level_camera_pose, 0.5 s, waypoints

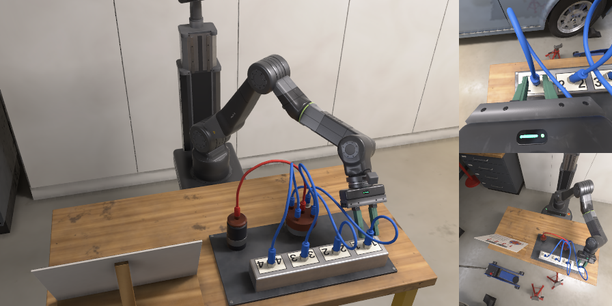R 371 932 911, 15 76 -63, -97 0 -24, 29. Base. Camera 1043, 0 59 80, 100 0 0
R593733478515576437403500476029 B500500500

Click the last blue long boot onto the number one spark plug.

R588719498514577437403499477060
